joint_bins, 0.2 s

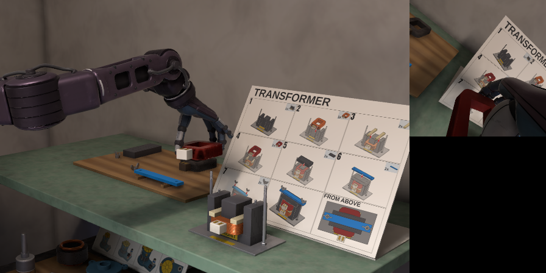R joints 101 70 -92 87 86 -63 13, 552 -372 159, -1 1 -100, 99 10 -1, 81, tips 7 -12 102, 19 85 103, 3 90 105, -12 86 103, -24 99 76. Torso joints 582. Base. Camera -58 -1426 454, 50 84 -22, 86 -51 1

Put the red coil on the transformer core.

124 128 134 95 135 128 102 227 128 128 128 128 128 128 128 128 128 128 128 128 128 128 128 128 128 128 128
